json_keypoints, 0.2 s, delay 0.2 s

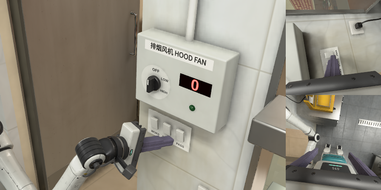R 303 39 1338, 0 0 -100, 0 -100 0, 128. L 521 553 1243, 24 94 -26, -7 -25 -97, 0. Camera 953 -106 1833, -55 68 -49, 77 64 3
{"right": {"points": [302.6, 38.7, 1458.0, 302.6, 112.7, 1338.0, 302.5, -35.3, 1338.0]}, "left": {"points": [492.1, 440.4, 1274.0, 520.1, 550.2, 1233.4, 521.4, 555.2, 1252.7]}}

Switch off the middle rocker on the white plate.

{"right": {"points": [302.4, 39.1, 1458.0, 302.5, 113.1, 1338.0, 302.4, -34.9, 1338.0]}, "left": {"points": [464.6, 450.8, 1293.5, 492.4, 560.6, 1252.6, 493.8, 565.7, 1272.2]}}
